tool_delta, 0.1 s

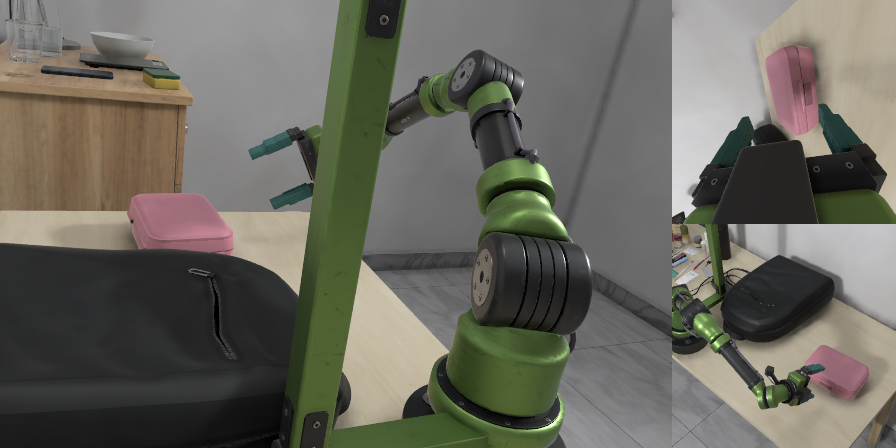R -80 288 964, -85 47 -24, 42 88 22, 94. Camera 423, 5 35 94, 99 -15 0

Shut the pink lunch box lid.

done
